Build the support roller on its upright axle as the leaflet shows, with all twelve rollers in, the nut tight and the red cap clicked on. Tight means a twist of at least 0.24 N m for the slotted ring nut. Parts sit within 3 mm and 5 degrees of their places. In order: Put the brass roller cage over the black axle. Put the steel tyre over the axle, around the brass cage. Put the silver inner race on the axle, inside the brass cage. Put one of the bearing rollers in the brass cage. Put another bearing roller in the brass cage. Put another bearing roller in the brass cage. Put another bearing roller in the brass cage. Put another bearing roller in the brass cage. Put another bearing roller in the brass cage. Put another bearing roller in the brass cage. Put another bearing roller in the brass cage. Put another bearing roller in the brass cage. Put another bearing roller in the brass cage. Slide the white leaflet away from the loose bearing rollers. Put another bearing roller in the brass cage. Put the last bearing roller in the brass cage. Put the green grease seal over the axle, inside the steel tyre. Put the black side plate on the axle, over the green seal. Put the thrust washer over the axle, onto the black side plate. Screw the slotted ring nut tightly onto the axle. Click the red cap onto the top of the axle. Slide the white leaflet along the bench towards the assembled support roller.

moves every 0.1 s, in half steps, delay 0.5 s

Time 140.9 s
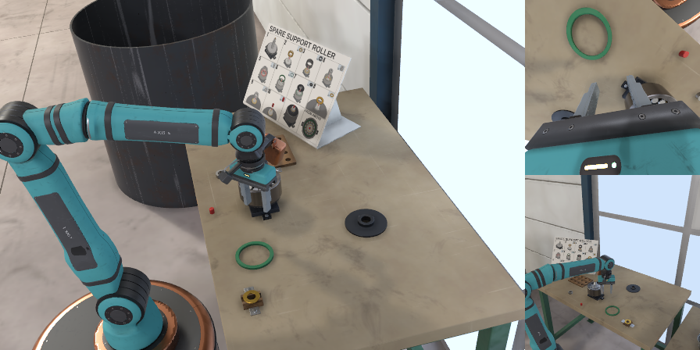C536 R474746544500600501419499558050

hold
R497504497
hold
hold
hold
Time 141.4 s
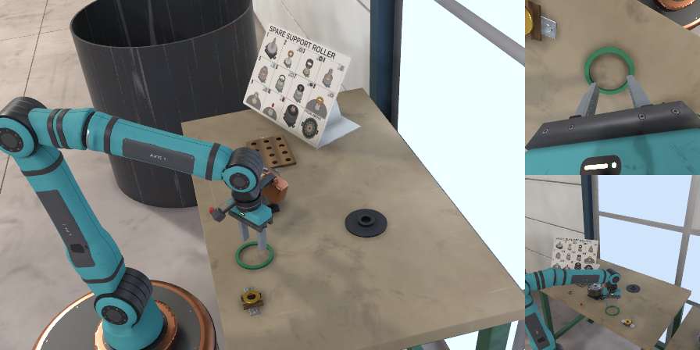C536 R471761527499600501428499569050

hold
hold
hold
R499500502
hold
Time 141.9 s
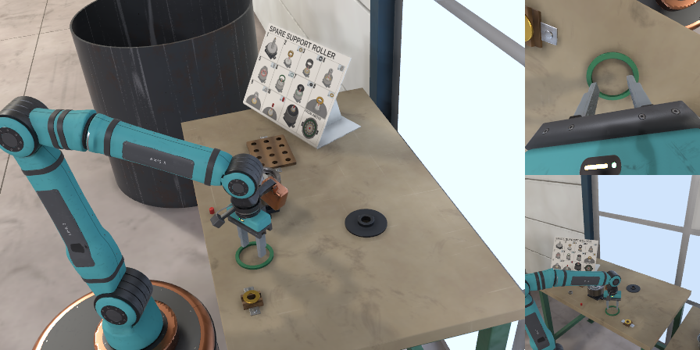C536 R470763525500600500428500570050

hold
R497508501
R497518501
R497526501
R498524499
R498518499
R498510499500500500506
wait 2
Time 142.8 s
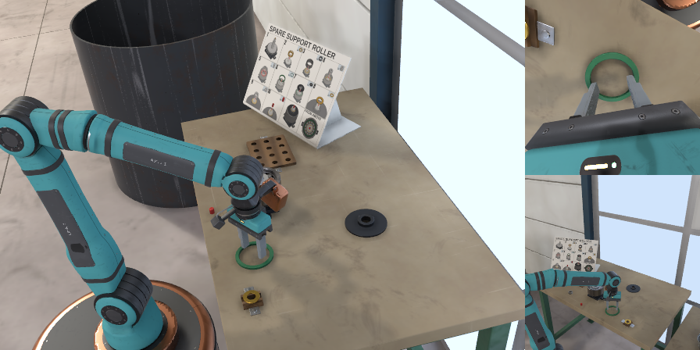C536 R470765526500600500428500570050

hold
R497498501500500500512
hold
R497496501
R498494499
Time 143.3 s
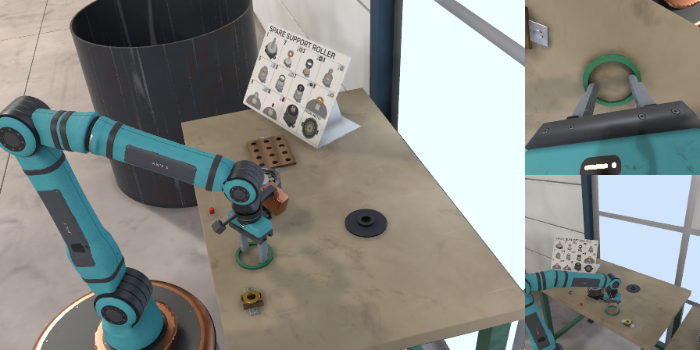C536 R470768526500600500428500570056

R498486499
R499460504
R500432513
R502400530
R504382550
R505378573
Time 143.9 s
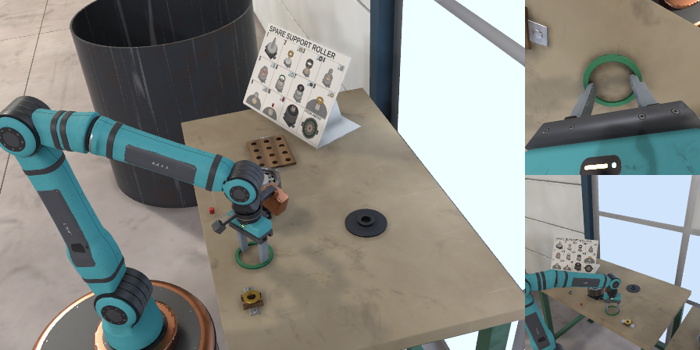C536 R470768526500600500428500570061

R505384590
R508396606
R509408617
R510422628
R511436637
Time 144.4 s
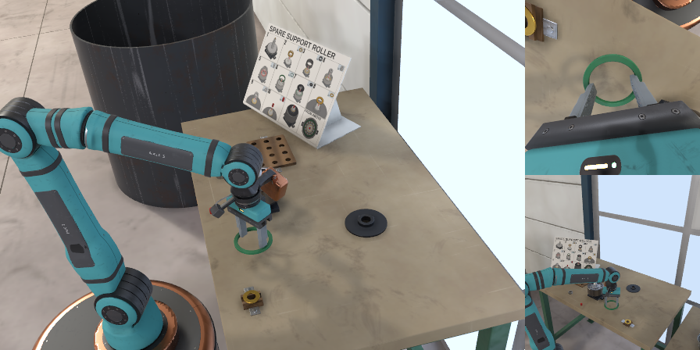C536 R471756529500600500428500570061

R511460643
R511486643
R509526623
R507558597
R504576563
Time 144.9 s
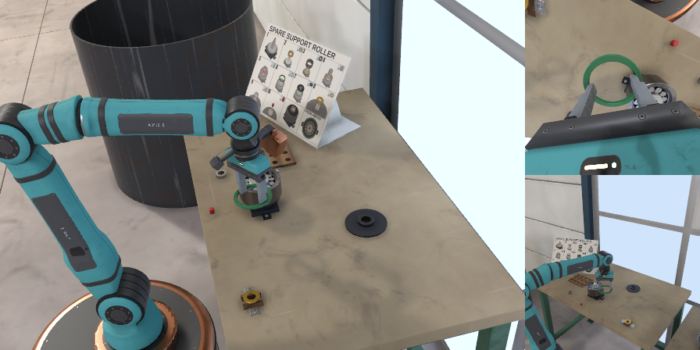C536 R473736549500600500428500570061

R501576534
R499554515
R499530504
hold
hold
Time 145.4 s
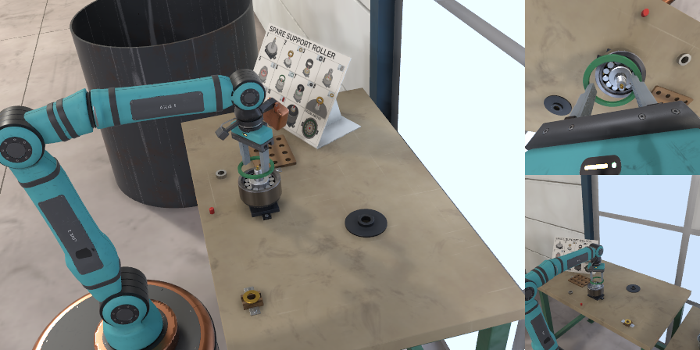C536 R475734574500600499428500570061

hold
hold
hold
hold
hold
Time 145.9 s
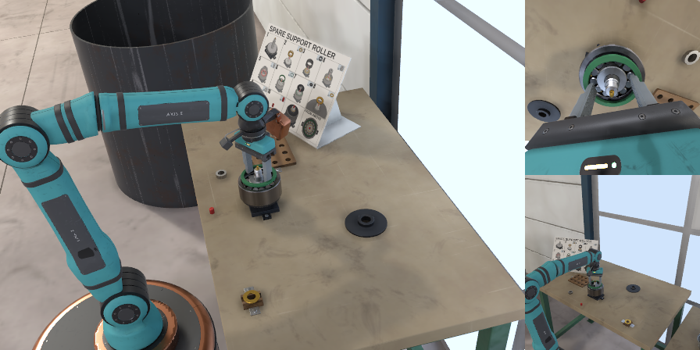C536 R475744579500600500428500570061

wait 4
R498506499
R498514499
R498518499
R498518499
hold
hold
R498500499
hold
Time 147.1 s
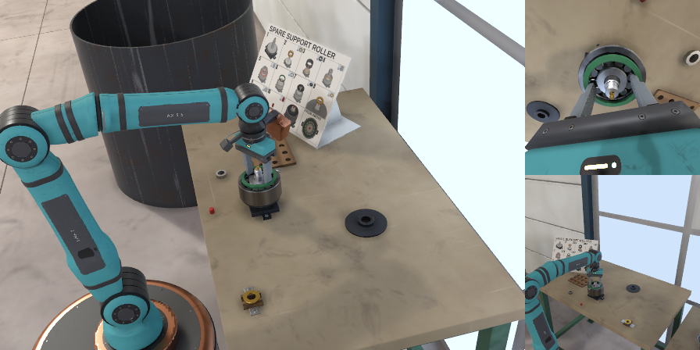C536 R475746579500600500428500570061

hold
hold
R498498499500500500492
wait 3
R498486499
R498458499
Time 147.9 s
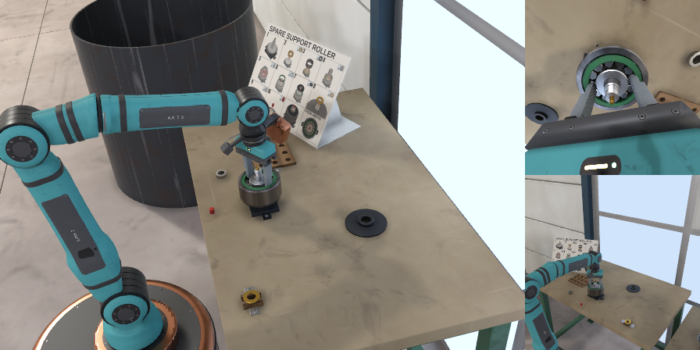C536 R475748579500600500428500570061

R501426498
R508402494
R526406486
R558428473500500500503
R589460461
R613490452
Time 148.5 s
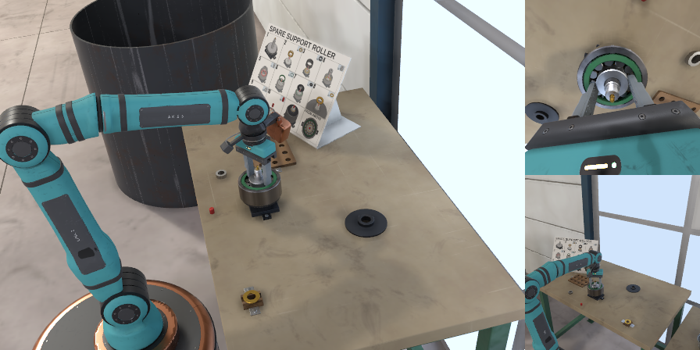C536 R475746579500600500428500570055

R624510447
R627526444
R627536444
R626544446
R624550445
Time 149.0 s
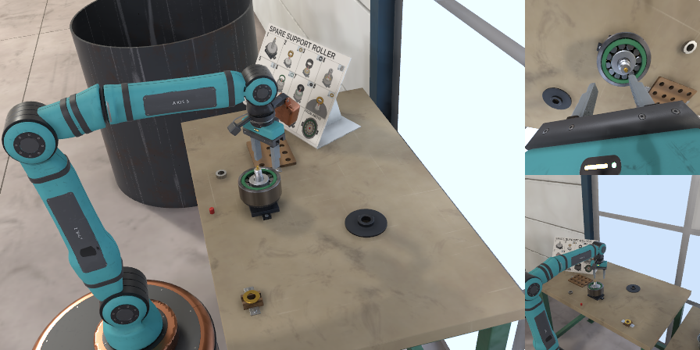C536 R485731575500600501428500570056

R624554447
R619560447
R618564449
R613570452
R609576452
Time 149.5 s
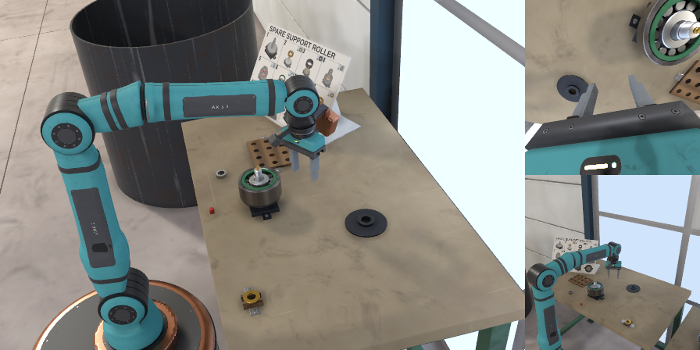C536 R509737564499600501428499570056

R594578458
R570572469
R544558481
R520534490
R508514496
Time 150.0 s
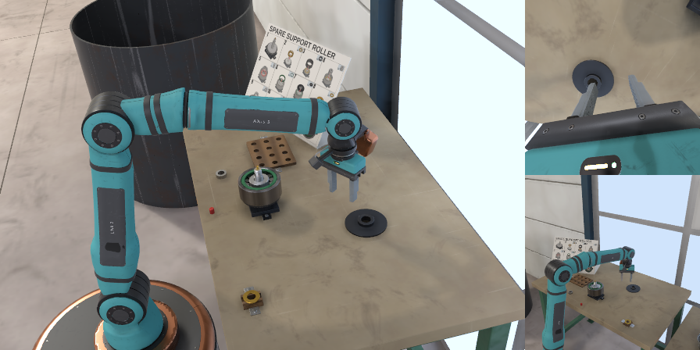C536 R533750554499600501428499570056

hold
hold
R499510502
R499520502
R497526501
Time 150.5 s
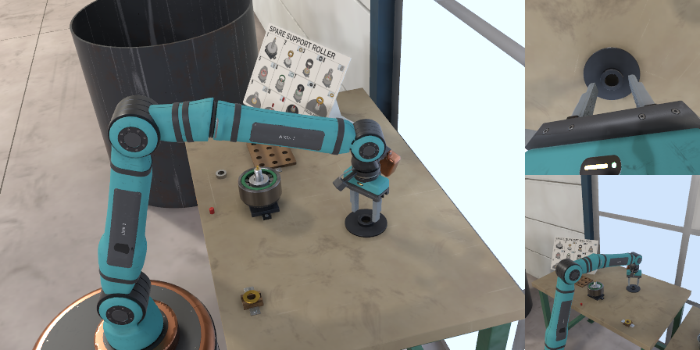C536 R545762549500600500428499570056

R497526501
R497518501
R497510501
hold
hold
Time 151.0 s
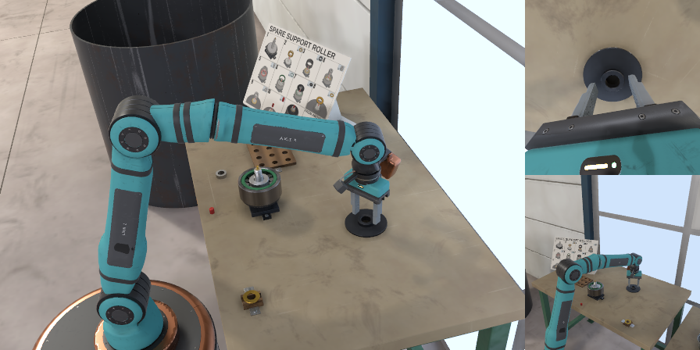C536 R545764549500600500428500570056

R498498499500500500478
hold
hold
hold
R497494501
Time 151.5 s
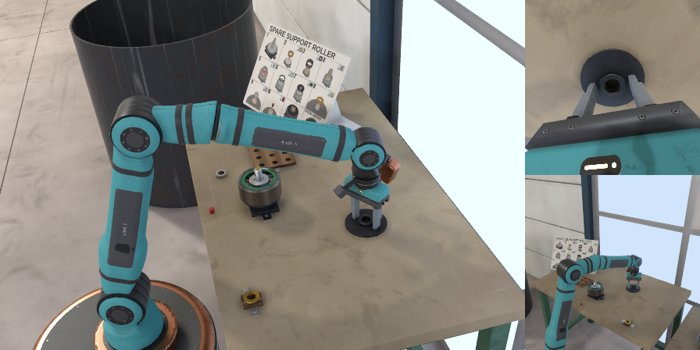C536 R545767549500600500428500570056

R490470505500502500500
R478442509500506500500
R451412521500510500500
R424394531501514498500
R401394543501516498500
R389400547500516500500
R380408550500516500500
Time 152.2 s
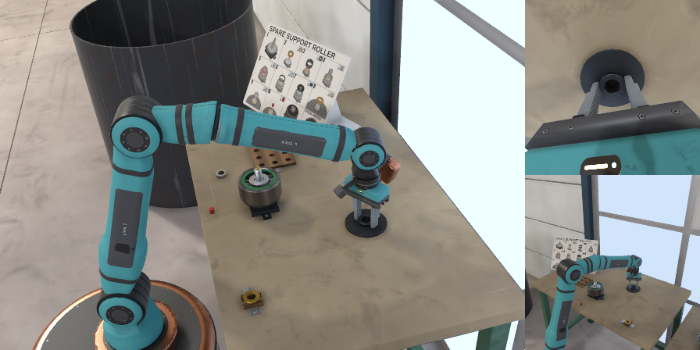C536 R545767549500600500428499570043

R376414553500516500500
R372420554500518500500
R369424555500518500500
R368432554499518502500
R365436556499518502500
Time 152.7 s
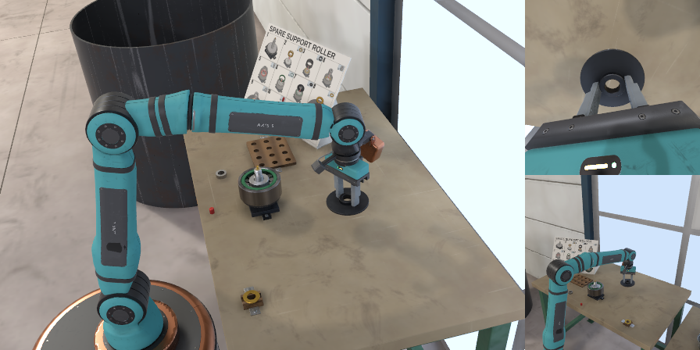C536 R531750555500600501435500576043

R363444557500518500500
R362454559500516500500
R368478554502516501500
R382502549502514501500
R417528533502512501500
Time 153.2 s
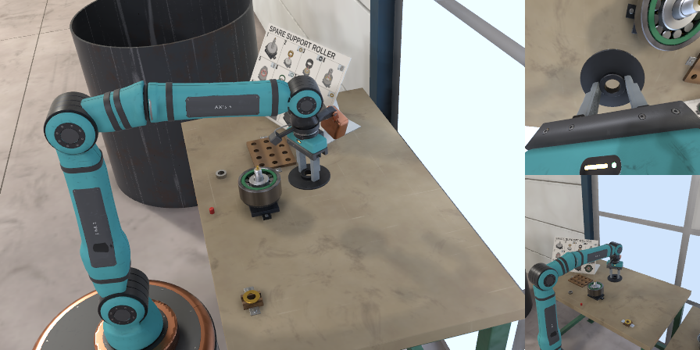C536 R507735565500600500444500583043

R451544521
R478538509
R490522503
hold
hold
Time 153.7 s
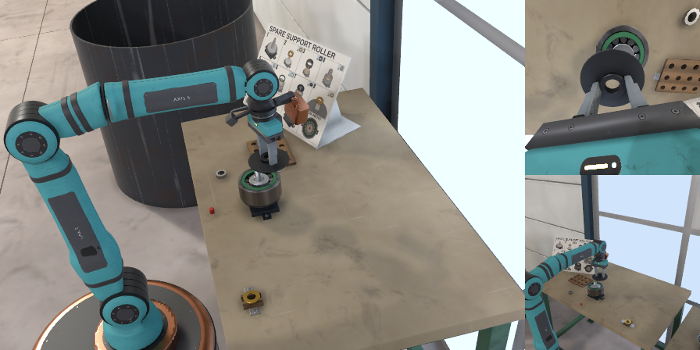C536 R481728576500600500454500589043

hold
hold
R498508499
R498522499
R498532499
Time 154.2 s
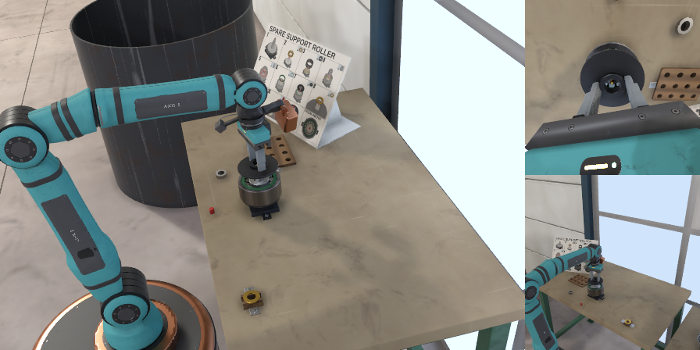C536 R475735579500600500456500590043

R498534499
R498530499
R498526499
R498520499
R498514499
R498506499
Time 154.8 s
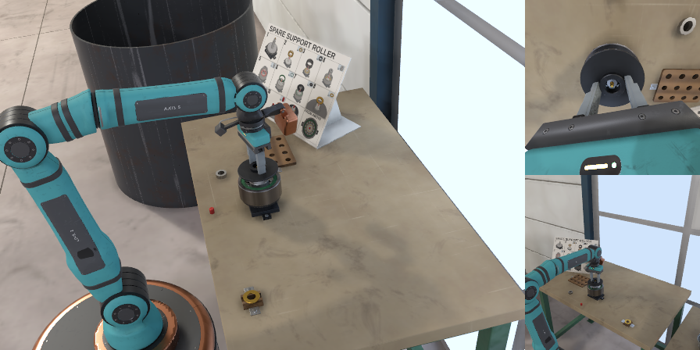C536 R475738579500600500456500590043

hold
hold
hold
R498500499499500502510
R498500499499500502509
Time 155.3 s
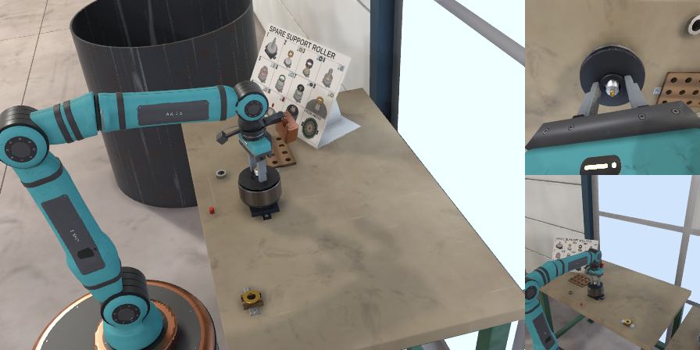C536 R475744578500600500456500590043

hold
hold
R498482499
R497456501
R497432490501502498500
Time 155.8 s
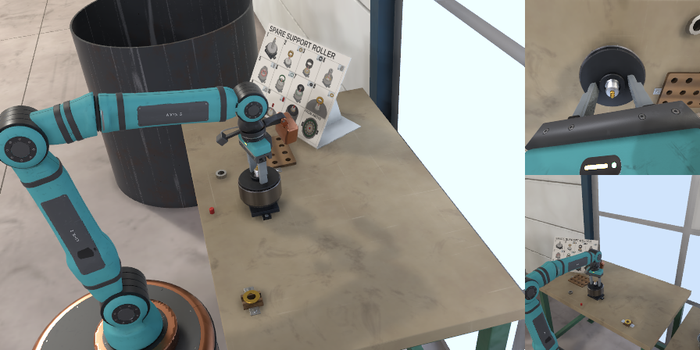C536 R475744578500600500456500590053

R496420473501504498500
R494428443500506500500
R493446409500506500500
R490468380500508500500
R489486363498508499500
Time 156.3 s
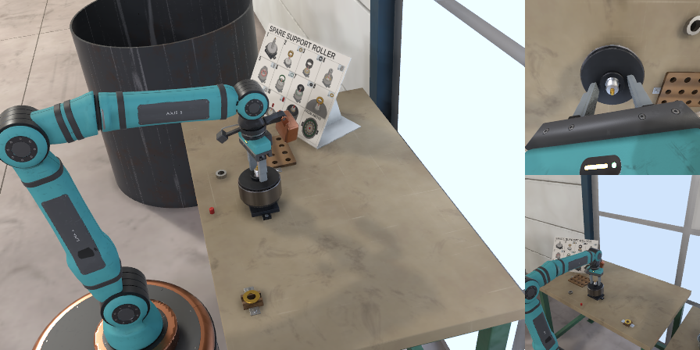C536 R475742578499600500456500590052

R487502356498508499500
R488514354498508499500
R488522354498508499500
R488528354497508501500
R487534356497508501500
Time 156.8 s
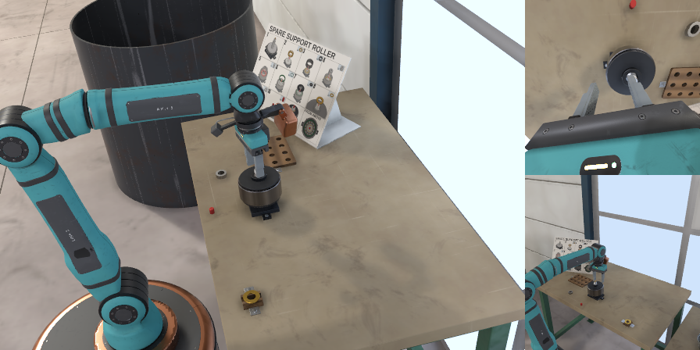C536 R474730564500600501460499592052

R489540357497508501500
R489544359498510499500
R488550361498510499500
R487554363498508499500
R489560365498508499500
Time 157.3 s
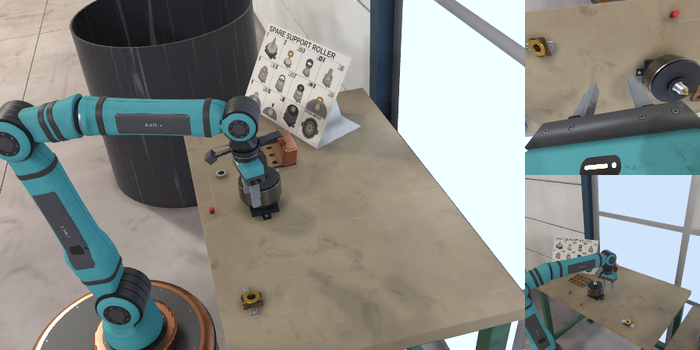C536 R473734537500600501465499594052

R489568370497508501500
R490578379497508501500
R490582399497508501500
R493578428
R494562456498504499500
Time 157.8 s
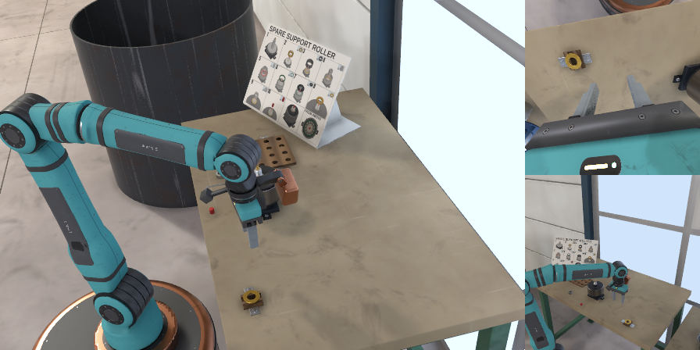C536 R471743510500600501471499596052

hold
R497516490498502499500
hold
R497500501
hold
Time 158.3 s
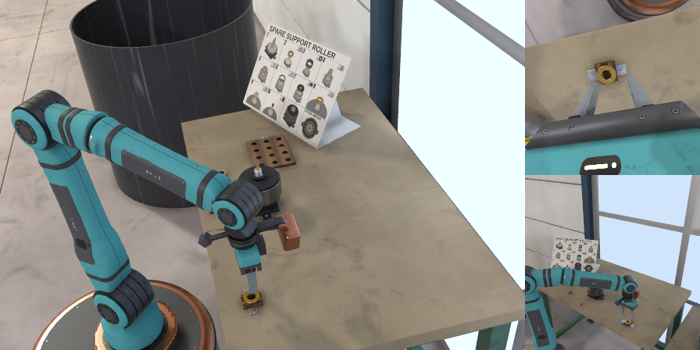C536 R470757489500600501476499597052

hold
hold
R498508499500502500500
R498518499500504500500
R498526499500506500500
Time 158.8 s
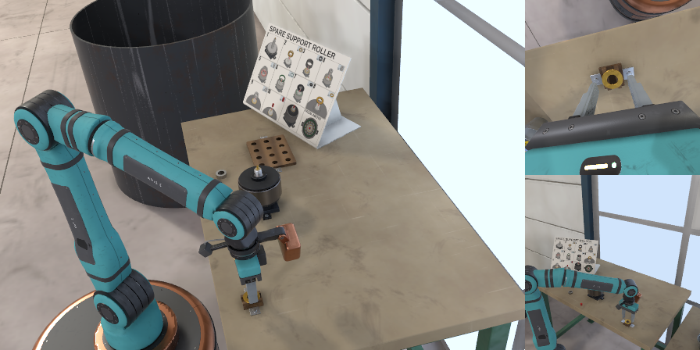C536 R470761488500600501477499597052

R498526499
R497518501
R497510501
hold
hold
R499498502498500499477
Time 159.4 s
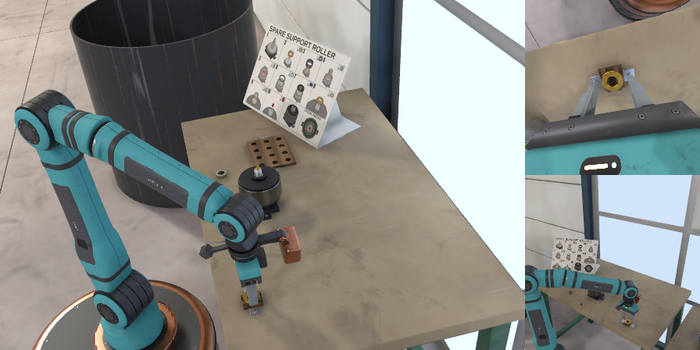C536 R470763487500600501478499598052

hold
hold
hold
R497494501
R499470508
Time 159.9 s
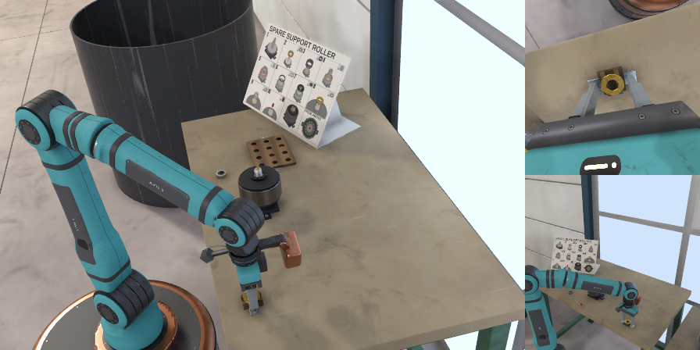C536 R469766487500600501480499598052

R499440523
R501416553
R503404584
R505410611
R506418627
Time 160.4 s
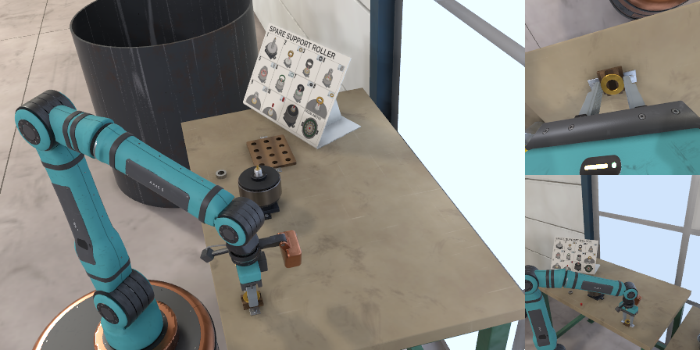C536 R470766488500600500480500598039

R506428637
R507436642
R508442646
R508446646
R509452649
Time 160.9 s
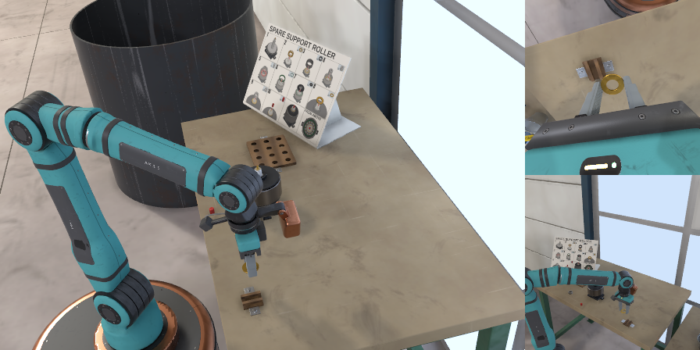C536 R470751500500600499479501598039

R508456651
R508462651
R508466652
R508474652
R509480653
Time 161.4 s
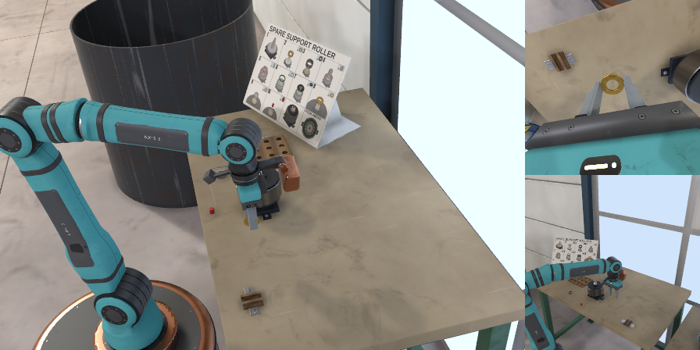C536 R472739528500600499480501598039

R507494648
R507508635
R505526599
R503538560
R500534525
